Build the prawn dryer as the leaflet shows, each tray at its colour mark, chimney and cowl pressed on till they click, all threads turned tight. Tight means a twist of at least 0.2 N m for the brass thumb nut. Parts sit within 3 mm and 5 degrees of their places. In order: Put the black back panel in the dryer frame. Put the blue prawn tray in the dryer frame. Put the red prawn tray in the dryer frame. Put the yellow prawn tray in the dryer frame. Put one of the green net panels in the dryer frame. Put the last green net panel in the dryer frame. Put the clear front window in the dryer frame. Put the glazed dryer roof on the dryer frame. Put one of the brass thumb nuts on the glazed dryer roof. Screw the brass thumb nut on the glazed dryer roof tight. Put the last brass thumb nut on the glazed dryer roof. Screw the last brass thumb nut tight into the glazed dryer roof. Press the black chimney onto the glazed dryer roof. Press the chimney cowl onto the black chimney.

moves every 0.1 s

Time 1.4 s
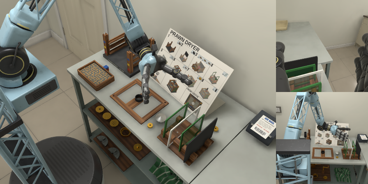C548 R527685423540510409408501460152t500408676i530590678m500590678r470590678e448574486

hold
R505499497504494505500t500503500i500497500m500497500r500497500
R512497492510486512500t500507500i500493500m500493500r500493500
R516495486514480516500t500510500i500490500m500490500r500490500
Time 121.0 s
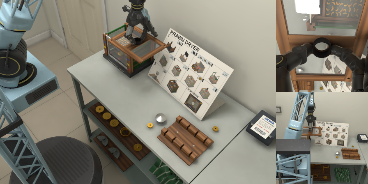C548 R498704530501600499574500567035t500469675i530605672m500527677r470601674e435559467

R480500553
R479503553
R479505553e505511526
R480507549
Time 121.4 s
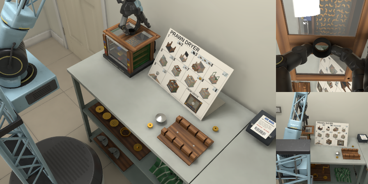C548 R489705552501600499574500567035t500469675i530605672m500527677r470601674e435562478

R484512538
R489513526
R495508512
R499501503
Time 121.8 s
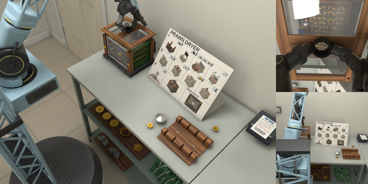C548 R485709561501600499574500567035t500469675i530605672m500527677r470601674e437566486

hold
hold
R500501500
R500502499501500501500
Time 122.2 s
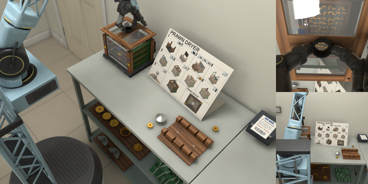C548 R485710561501600500574500567035t500469675i530605672m500527677r470601674e437566486

R500504499501501501500
R500505498501501500500
R499504499
hold
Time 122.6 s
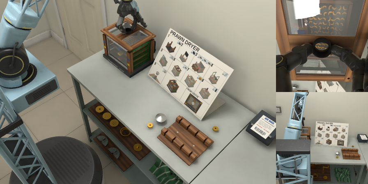C548 R485711561500600501574499567035t500469675i530605672m500527677r470601674e438567486

hold
hold
R500500500
R500502500
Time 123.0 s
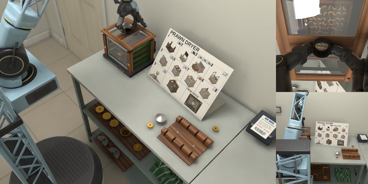C548 R485712561500600501574499567035t500469675i530605672m500527677r470601674e438567486

R501504500
R500505500
R500505500
R500505500
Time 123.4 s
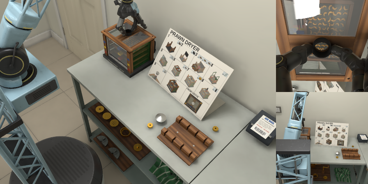C548 R485714561500600501574499567035t500469675i530605672m500527677r470601674e439568487

R500505500
R500504500
R500504500
R500505500
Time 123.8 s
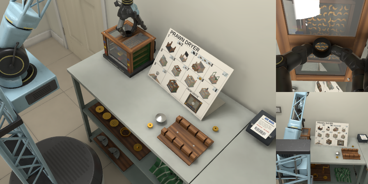C548 R485716561500600501575499567035t500469675i530605672m500527677r470601674e440569487

R500504500
hold
R500499500
hold
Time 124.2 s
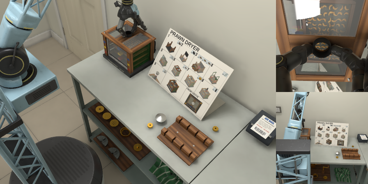C548 R485716561500600501575499567035t500469675i530605672m500527677r470601674e440569488

hold
hold
hold
hold
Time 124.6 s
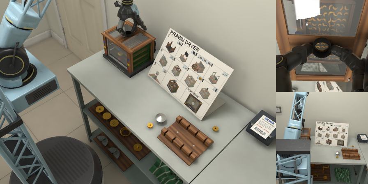C548 R485716561500600501574499567035t500469675i530605672m500527677r470601674e440569488

R500500500t500513497i500501499m500479493r500503498
Rt500499500i500501500m500499500r500501500
Rm500501500
Ri500502499
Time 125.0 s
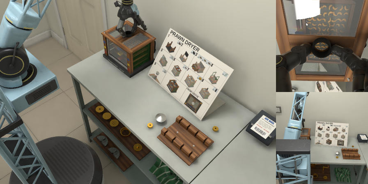C548 R485716561500600501574499567039t500467675i530605672m500529677r470601674e440569488

Rt500500499
Rt500499500m500501500r500501499
Rt500495500i500504497m500506500r500505497
Rt500493501i500510493m500508501r500514491
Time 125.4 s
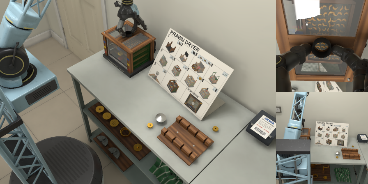C548 R485716561500600501574499567044t500465675i530607671m500532677r470604673e440569488

Rt500492501i500514490m500508501r500517488
Rt500495501i500514489m500507501r500514490
Rt500495501i500507494m500507501r500509493
R500500500i500505496m500506501r500507494
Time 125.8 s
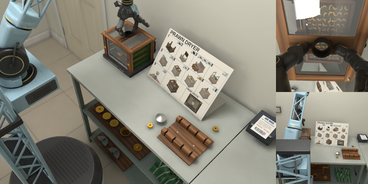C548 R485716561500600501574499567056t500459676i530619662m500538678r470620661e440569488

Ri500505496
R500500500m500504500
Rt500502500i500504496m500498500r500502498
Rt500508498i500500499m500489498r500499501
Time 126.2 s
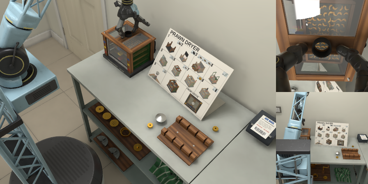C548 R485716561500600501574499567060t500458676i530623658m500541678r470624658e440569488

Rt500515497i500495504m500478495r500495504
R500491500500499500500t500520495i500492506m500471492r500492507
R501476501500496499500t500497501i500503498m500507502r500503497
R505471504501489498500t500502500i500505496m500499501r500505496
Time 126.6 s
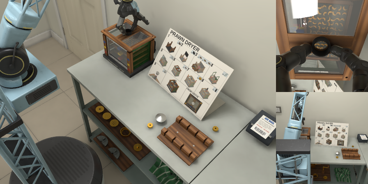C548 R485710561501600501572498570040t500466675i530621660m500529677r470620661e438567486

R509480509502479498500t500512497i500501500m500482495r500502498
R513496512502472497500t500524493i500494505m500464486r500494505
R515504513502470496500t500526491i500492506m500464484
R511504511502475497500t500494503i500504496m500516506r500504496
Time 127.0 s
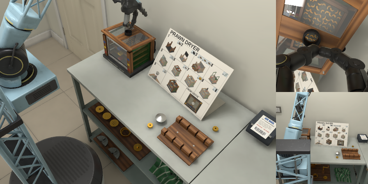C548 R490708566505600505540494592000t500483670i530616664m500501667r470617663e441568483

R506501506501487498500t500488505m500525511r500507494
Rt500486505m500526510
hold
hold
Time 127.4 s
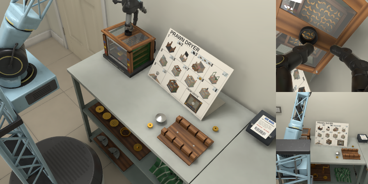C548 R491708567505600506533493594035t500470676i530624657m500528678r470625657e442569483

hold
R506502505501488498500
R511504510501476496500
R514505513501470495500
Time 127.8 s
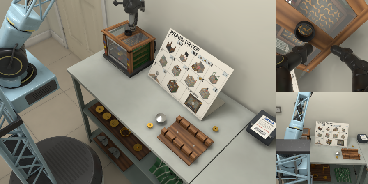C548 R494710570508599508512491599037t500469676i530624657m500529678r470625657e445570483

R514505513501470495500
R513504513501470494500
R514505512501470494500
R514505512500471493500
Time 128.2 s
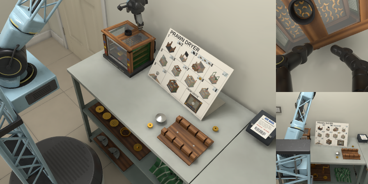C548 R500712575511599512468492594037t500469676i530624657m500529678r470625657e451575481

R514504513500471493500
R513505513500471493500e517514495
R513505512500473493500
R509503507500483495500
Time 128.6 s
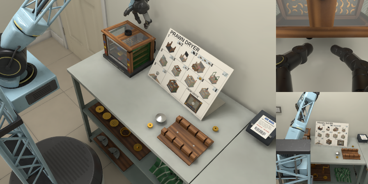C548 R506714580515597517434497575037t500469676i530624657m500529678r470625657e458581480

R503500503
hold
R500500499501500500500
hold
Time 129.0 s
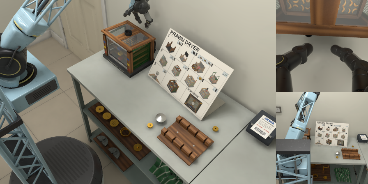C548 R506714580515597518432497573037t500469676i530624657m500529678r470625657e458581480

hold
hold
hold
R500507500
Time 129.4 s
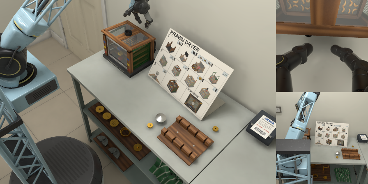C548 R506714580515597518432497573037t500469676i530624657m500529678r470625657e458581479

R499513500
R499517500499500500500
R499515499
R497509497
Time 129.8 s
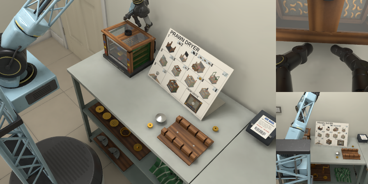C548 R505720580515597517432498573037t500469676i530624657m500529678r470625657e460584482

R494504495
R491500492
R489500489
R484501485
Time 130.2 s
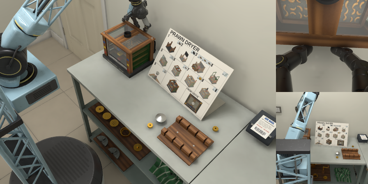C548 R504720578516597518431498573037t500468676i530624657m500529678r470625657e458582481

R480501481
R479501482
R481501483
R481501482t500501500m500501500
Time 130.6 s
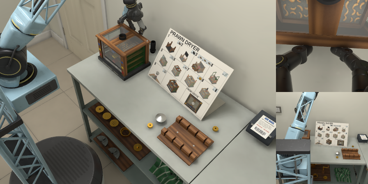C548 R496720572516597518431498573037t500468676i530624657m500528678r470625657e454577479

R481501482
R481501482
R482501484
R484501485t500501500m500501500
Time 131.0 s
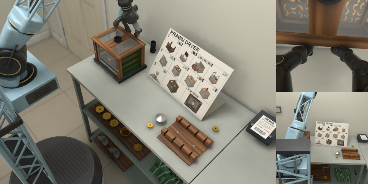C548 R491720567516597518432498573037t500469676i530624657m500529678r470625657e450572477

R486501487e496495493
R488501489e497496494
R489501491
R491501493
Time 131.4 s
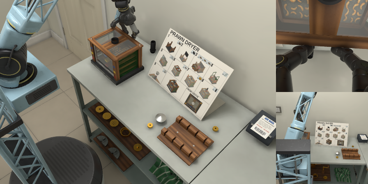C548 R487720563516597518432498573037t500469676i530624657m500529678r470625657e448570475

hold
hold
R500493500
R503484500
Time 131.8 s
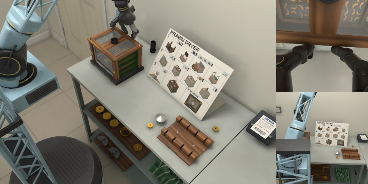C548 R486719563515597517432498573037t500469676i530624657m500530678r470625657e448570474

R507475493501502499500
R511472481502504497500t500499500m500499500
R518481463504506494500
R525492448505507491500
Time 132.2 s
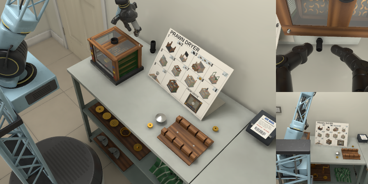C548 R493710552522595520436499577037t500469676i530624657m500529678r470625657e441563467

R529499440506508491500
R528501439505509492500
R527503438503509495500
R525505439501509498500
